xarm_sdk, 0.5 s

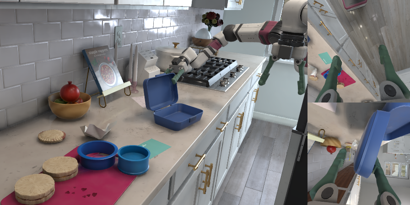R 315 -616 154, 88 7 -48, 1 99 16, 65. L 537 -42 302, 0 0 -100, 0 100 0, 100. Camera 1454 199 518, -75 -58 -33, -63 77 8
right.set_servo_cartesian([314.7, -616.1, 154.4, 161.1, 59.6, 162.7])
right.set_gripper_position(552)
left.set_servo_cartesian([537.0, -41.6, 301.9, -180.0, 0.0, -180.0])
left.set_gripper_position(850)

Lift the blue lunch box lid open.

right.set_servo_cartesian([314.1, -616.2, 154.4, 161.0, 59.6, 162.7])
right.set_gripper_position(75)
left.set_servo_cartesian([537.2, -41.5, 301.9, -179.9, 0.0, -179.9])
